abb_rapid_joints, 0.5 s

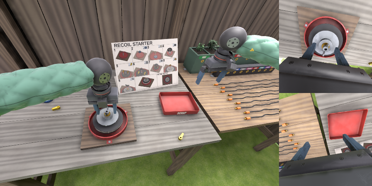R joints 118 55 -100 108 -71 98 -128, 711 -299 181, 0 0 -100, 0 100 0, 110. L joints 128 50 -117 119 112 -82 56, 653 217 109, 0 0 -100, -9 -100 0, 62. Torso joints 465. Base. Camera 301 167 560, 69 -18 -70, -20 -98 6
T_ROB_R: MoveAbsJ [117.7,55.4,-99.8,107.8,-71.5,97.6,-127.8], vmax, fine, tool0;
T_ROB_R: g_MoveTo 110.0;
T_ROB_L: MoveAbsJ [127.6,50.1,-117.0,118.7,111.6,-81.9,56.1], vmax, fine, tool0;
T_ROB_L: g_MoveTo 61.6;
Set_torso [465.4];
Set_base [0.0,0.0,0.0];

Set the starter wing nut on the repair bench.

T_ROB_L: MoveAbsJ [127.5,50.1,-117.0,118.6,111.7,-82.0,56.0], vmax, fine, tool0;
T_ROB_L: g_MoveTo 0.0;
Set_base [-0.1,0.0,0.0];
